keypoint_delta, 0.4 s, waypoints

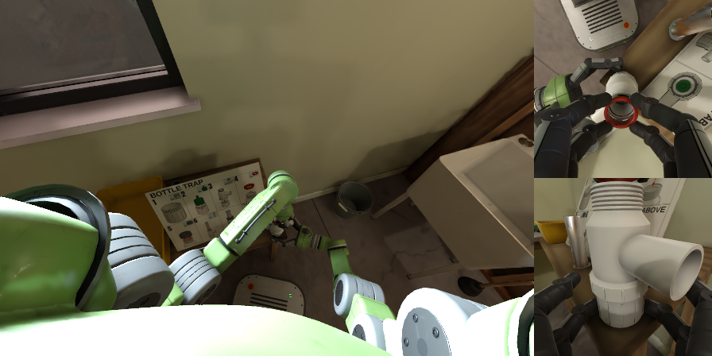R 48 845 263, -92 14 37, 37 -1 93, 98, tips 19 -56 146, 18 58 146, -18 29 144, -18 -35 147. L 42 724 264, 0 100 1, -85 0 53, 20, tips 19 15 146, 18 -21 146, -18 -20 146, -18 16 146. Base. Camera 1674, 0 85 53, 100 0 0

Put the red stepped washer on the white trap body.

R500500500502501505499501496t500499500i500500500m500455478r500551475 L499510499511500493487500508t499491497i500511497m500513496r500489496 B500500500
